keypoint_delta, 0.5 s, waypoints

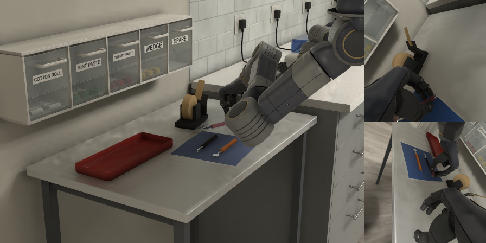R 340 507 1708, 0 100 0, -92 0 -38, 40, tips 15 19 125, 24 74 125, 6 74 126, -10 40 66, -22 39 60. L 157 523 1621, -10 99 -6, 58 1 -82, 8, tips 15 -33 124, 24 -56 126, 6 -57 125, -10 -42 56, -22 -42 51. Base. Camera 1443, 0 31 95, 100 1 0

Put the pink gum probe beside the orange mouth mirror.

R500500500t500500500i500500500m500500500r500500499l500500500 L458511461513500504509500476t501487495i498507497m500507497r500500500l501501501 B500500500
